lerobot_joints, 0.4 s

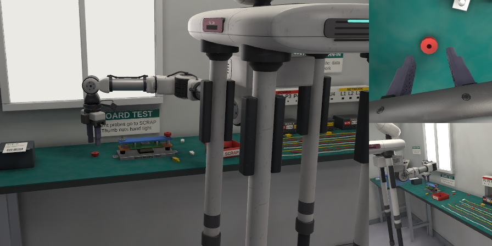R joints -10 93 -90 72 93 -91 -32, 674 444 64, 0 -1 -100, -91 -41 0, 46. Torso joints 579. Base. Camera -934 565 520, 93 -28 -23, -29 -96 1
{"j1.pos": -9.6, "j2.pos": 93.5, "j3.pos": -90.3, "j4.pos": 72.4, "j5.pos": 93.3, "j6.pos": -91.1, "j7.pos": -32.2, "grip.pos": 42, "t1.pos": 578.6, "forward.pos": 0.0, "left.pos": 0.0, "turn_left.pos": 0.0}

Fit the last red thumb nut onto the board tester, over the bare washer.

{"j1.pos": -9.5, "j2.pos": 90.4, "j3.pos": -91.8, "j4.pos": 72.3, "j5.pos": 90.8, "j6.pos": -88.7, "j7.pos": -32.2, "grip.pos": 42, "t1.pos": 590.4, "forward.pos": 0.0, "left.pos": 0.0, "turn_left.pos": 0.0}
